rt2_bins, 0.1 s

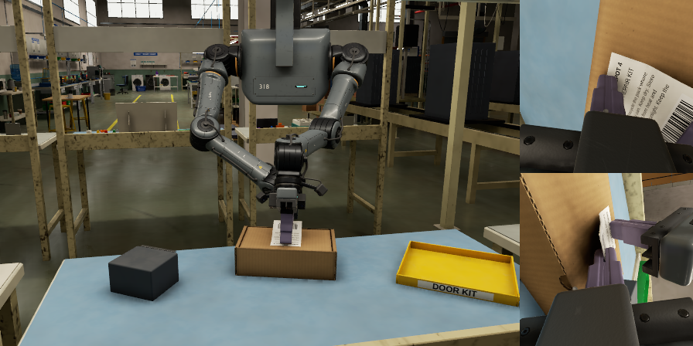R 601 34 102, 94 -2 -34, 34 -1 94, 0. L 695 32 91, 44 -1 -90, -90 2 -44, 0. Base. Camera 1764 65 513, -97 -9 -23, -9 100 0

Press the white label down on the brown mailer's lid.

0 128 128 128 128 128 128 211 128 128 128 128 128 128 255 128 128 128
